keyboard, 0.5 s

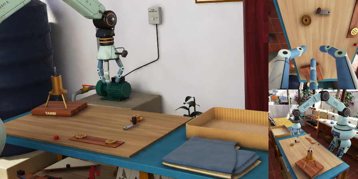R -129 377 1819, 0 100 -1, -92 0 -38, 43, tips 0 -30 147, 25 15 147, -25 15 147. Base. Camera 1244, -2 23 97, 100 8 0

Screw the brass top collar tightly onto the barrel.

> d79 f75 s28 q1
